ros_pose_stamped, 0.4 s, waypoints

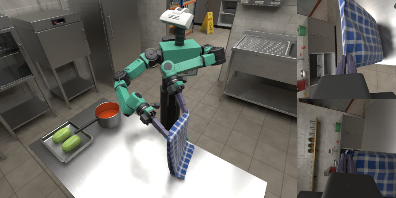R 670 -222 272, 83 50 -24, -17 -19 -97, 2. L 540 -103 280, 74 22 -64, -46 -52 -71, 3. Camera 1131 -335 831, -79 8 -61, 13 99 -4
right_pose: {position: {x: 0.6700, y: -0.2223, z: 0.2716}, orientation: {x: -0.700, y: 0.362, z: -0.323, w: 0.524}}
right_gripper: {position: 0.0021}
left_pose: {position: {x: 0.5403, y: -0.1033, z: 0.2796}, orientation: {x: -0.815, y: 0.395, z: -0.314, w: 0.286}}
left_gripper: {position: 0.0034}

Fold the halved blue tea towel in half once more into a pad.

right_pose: {position: {x: 0.6607, y: -0.2330, z: 0.2818}, orientation: {x: -0.690, y: 0.360, z: -0.327, w: 0.536}}
right_gripper: {position: 0.0000}
left_pose: {position: {x: 0.5308, y: -0.1140, z: 0.2906}, orientation: {x: -0.819, y: 0.394, z: -0.312, w: 0.278}}
left_gripper: {position: 0.0000}
